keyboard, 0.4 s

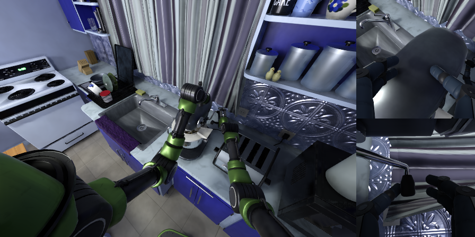R 302 617 708, 5 -2 100, -2 -100 -2, 38, tips 0 -30 146, 12 25 147, -12 25 147. L 103 465 626, -11 70 71, 99 11 5, 52, tips 0 33 144, 12 -35 147, -12 -37 146. Base. Head 19 44. Camera 1801, 0 69 72, 100 0 0

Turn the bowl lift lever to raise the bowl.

R> a8 r11 s8 i3 q1 l2 x21 thumb 0 2 -1 L> d1 z2
